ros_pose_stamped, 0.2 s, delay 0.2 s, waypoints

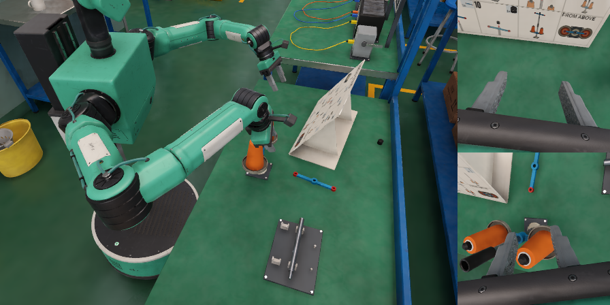R 615 -185 282, 32 34 -88, -1 -93 -37, 43. L 642 248 210, 47 -21 -86, -43 -90 -2, 68. Base. Camera 580 -874 921, -10 70 -71, 99 12 -2
right_pose: {position: {x: 0.6150, y: -0.1850, z: 0.2822}, orientation: {x: -0.969, y: 0.038, z: -0.159, w: 0.184}}
right_gripper: {position: 0.0430}
left_pose: {position: {x: 0.6417, y: 0.2475, z: 0.2098}, orientation: {x: 0.940, y: -0.214, z: 0.261, w: 0.051}}
left_gripper: {position: 0.0682}
base: {forward: 0.0000, left: 0.0000, turn_left: 0.000}

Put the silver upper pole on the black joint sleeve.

right_pose: {position: {x: 0.6488, y: -0.2735, z: 0.2137}, orientation: {x: -0.915, y: 0.328, z: -0.016, w: 0.235}}
right_gripper: {position: 0.0400}
left_pose: {position: {x: 0.6418, y: 0.2480, z: 0.2104}, orientation: {x: 0.940, y: -0.214, z: 0.261, w: 0.051}}
base: {forward: -0.0001, left: 0.0004, turn_left: -0.001}
